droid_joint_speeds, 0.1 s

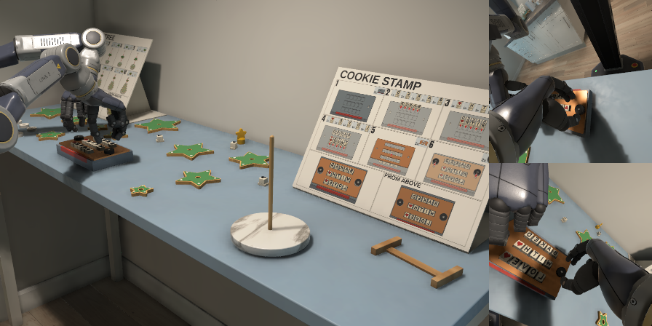R joints 71 22 -98 107 4 -71 31, 448 -135 78, -1 0 -100, 100 7 -1, 35, tips 15 22 124, 23 72 125, 6 71 125, -10 41 65, -22 40 58. L joints 0 45 -36 53 59 -108 -112, 444 25 78, 0 0 -100, 83 56 0, 35, tips 15 -22 124, 24 -72 125, 7 -72 125, -10 -40 66, -21 -39 59. Torso joints 698. Base. Camera -175 -1306 473, 64 68 -34, 73 -69 0

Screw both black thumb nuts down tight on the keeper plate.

[0.62, 0.23, -0.30, 0.47, 0.32, -0.21, -0.17, 0.64, 0.000, 0.000, 0.000, 0.000, 0.000, 0.000, 0.000, 0.000, 0.000, 0.000, -0.010, 0.002, -0.004, -0.010, 0.007, 0.57, -0.08, -0.45, 0.70, 0.36, -0.28, 0.31, 0.64, 0.000, 0.000, 0.000, 0.000, 0.000, 0.000, 0.000, 0.000, 0.000, 0.000, 0.000, 0.000, 0.000, 0.000, 0.000, 0.005, 0.000, 0.000, 0.00]
